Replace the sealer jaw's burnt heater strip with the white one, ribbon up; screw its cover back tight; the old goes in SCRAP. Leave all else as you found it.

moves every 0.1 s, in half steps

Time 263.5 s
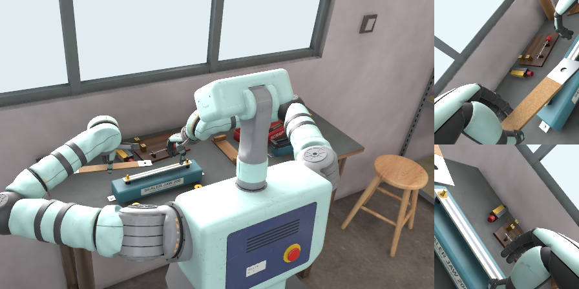C534 R488705531502600502434499575035t513515604i517563605m504563605e578654536 L441692497500600500531500405024t513479604i518443606m503443605e407666418

R581492521497472500500 L566516570501482498500e540522605
R579492520498474499500 L567518568501482498500
R579490520500474500500 L569518565501484498500
R578490522499474502500 L572522561503488500500
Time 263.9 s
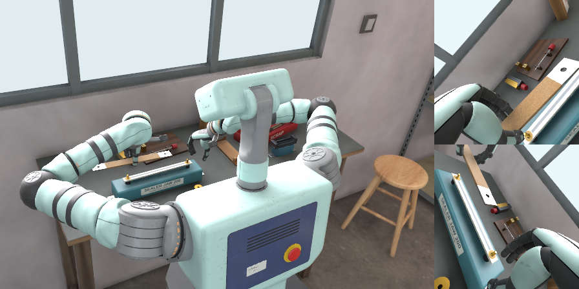C534 R508704537500600502418499558035t513515604i517564605m504563605e601653533 L458698515501600500545500411024t513479604i518443606m503443605e417668440

R572492520497476500500 L570524553503492500500
R563492516498478499500 L567524543500494500500
R546492511498484499500 L554518531
R531494508500488500500 L538512520501500498500
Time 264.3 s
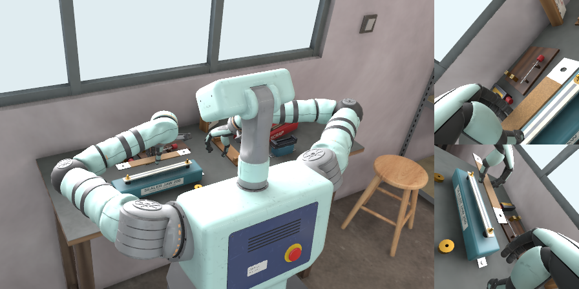C534 R522703541500600500410499544035t513515604i517563605m504563605e617650526 L472703525500600500550500413024t513479604i518443606m503443605e429670454

R516496502 L517506507
L503500500
hold
hold
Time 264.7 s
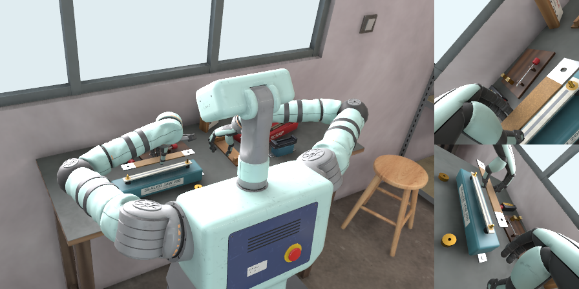C534 R524703541499600501409499541035t513515604i517564605m504563605e619649525 L475704527501600501549500413024t513479604i518443606m503443605e430671456

hold
hold
R498498496
L496496495
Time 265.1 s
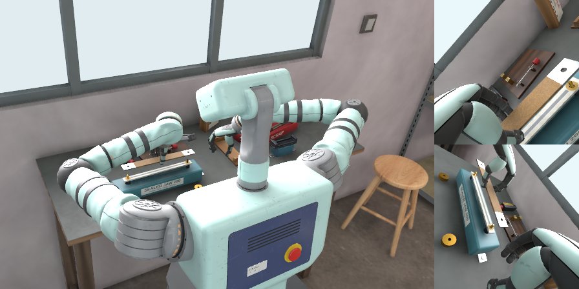C534 R524703541500600501409499542035t513515604i517564605m504563605e619649525 L474704527501600501549500413024t513479604i518443606m503443605e430671456

R498496496
hold
hold
hold
L500506497501500498500
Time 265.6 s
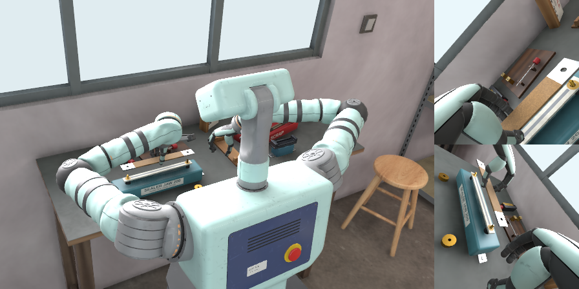C534 R524703541500600501409499542035t513515604i517564605m504563605e619649525 L474704527501600501549500413024t513479604i518443606m503443605e430671455

L500518497
L501524496501500498500
L501522496
L498510496501502498500
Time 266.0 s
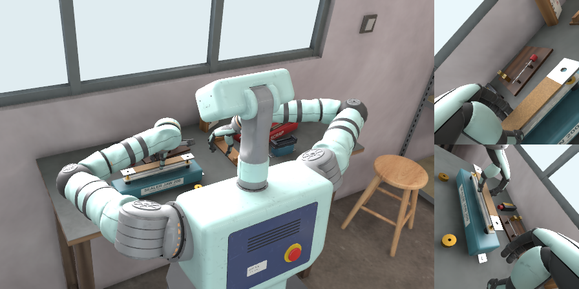C534 R524703541500600501409499542035t513515604i517564605m504563605e619649525 L474709527502600501549500413024t513479604i518443606m503443605e430675454

hold
hold
hold
L501500496
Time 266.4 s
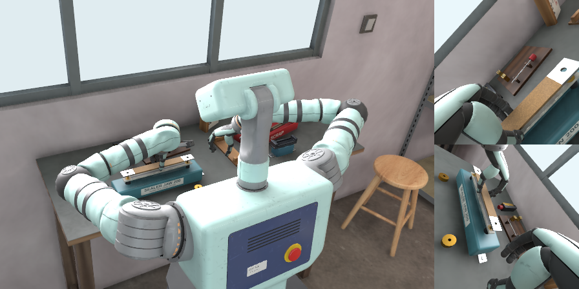C534 R524703541500600501409499542035t513515604i517564605m504563605e619649525 L474710527503600502548500413024t513479604i518443606m503443605e430675454

L501504496500498500500
L500508497
L500512497
L500512497
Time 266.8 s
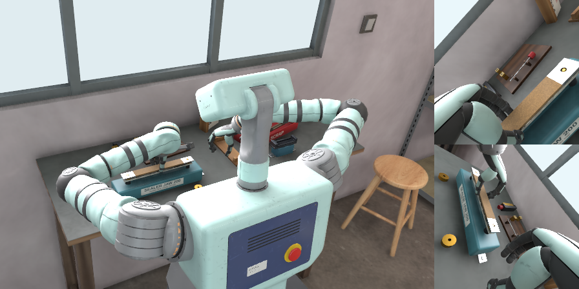C534 R524703541500600501409499542035t513515604i517564605m504563605e619649525 L474712526503600501549500413024t513479604i518443606m503443605e430677454

L500510497
hold
L500500497
hold
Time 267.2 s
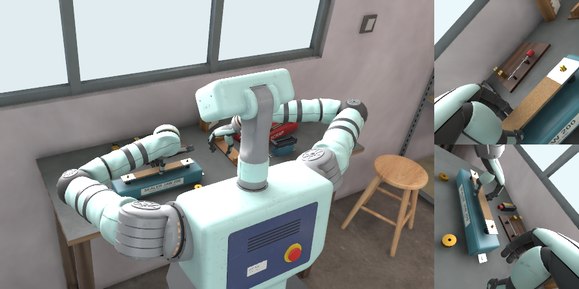C534 R524703541500600501409499542035t513515604i517564605m504563605e619649525 L474714526503600502549500413024t513479604i518443606m503443605e430678453

hold
Lt500508500i500496500m500496500
Lt500509500m500497499
Lt501511500i499496500m500497499
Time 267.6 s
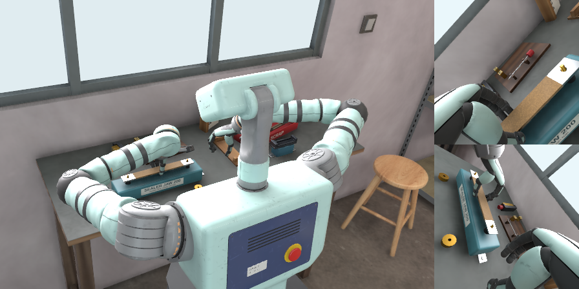C534 R524703541500600501409499542035t513515604i517564605m504563605e619649525 L474714526503600502549500413028t513482604i518441606m503441605e430678453

Lt500507500i500496500m500496500
Lt500501500i500496500m500495501
Lt499498500
hold
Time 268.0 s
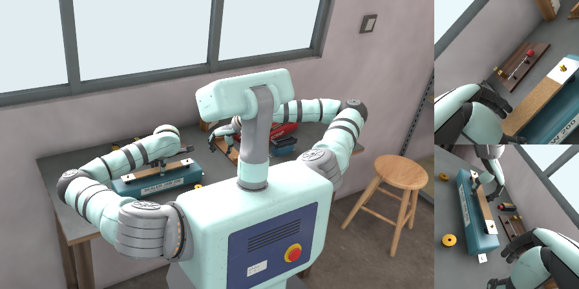C534 R524703541500600501409499542035t513515604i517564605m504563605e619649525 L474714526503600502549500413040t513488604i518435606m503435605e430678453

Li500499499
hold
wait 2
R494500488500492500500t500498500i500502500m500502500 L501472496500502500500t500499500
R487504481500482500500 L497452490500508500500
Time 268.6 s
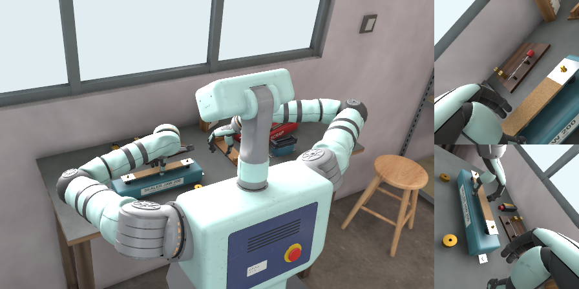C534 R523703540499600500408499539036t513515604i517564605m504564605e618649525 L474712526503600502549500413040t513487604i518435605m503435606e430677453

R480508476500472500500i500501500m500501500 L487462471500534500500
R475512472500466500500 L479480450500560500500
R470514463500460500500 L473492439500574503500
R466516461500454500500 L471500435500578503500e449522414
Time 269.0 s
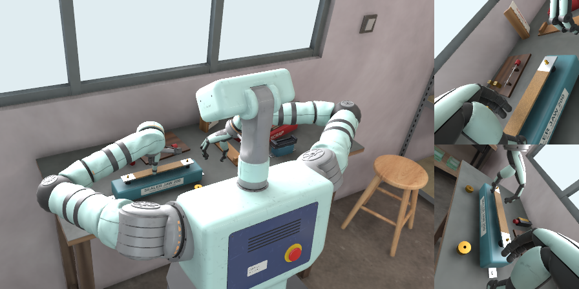C534 R518706535499600500401499515039t513514604i518565605m504565605e614653528 L470707517502600501512500401040t513487604i518435605m503435606e420676442

R466516461500452500500 L472502436499580502500e458520418
R468518462500454500500 L474500437499580502500
R470526463500454500500 L474500437500580500500
R473532466500458500500 L474506440502578501500
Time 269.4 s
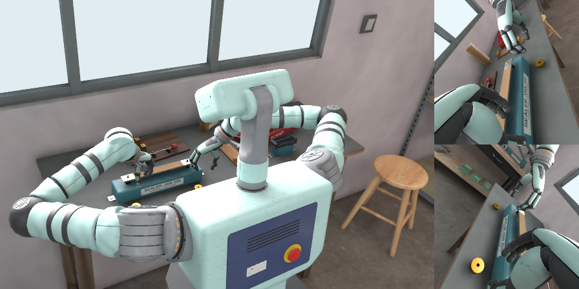C534 R511711526500600500402500479039t513514604i518565605m504565605e606659531 L464708504500600500453500412039t513487604i518435605m503435606e411679425

R481536474500472500500 L479530450502564501500
R491536486500486500500 L484552461500548500500
R497530493500494500500 L492554477498528499500
R501522498 L499546492
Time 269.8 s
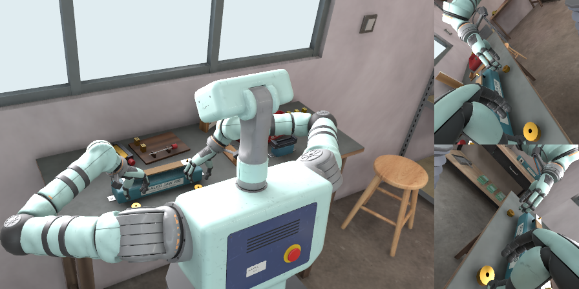C534 R508719523500600500406500465039t513514604i518565605m504565605e601666532 L460716496500600501425501434039t513487604i518435605m503435606e411684417

R501510498 L502526497
hold
L501498498
hold
hold
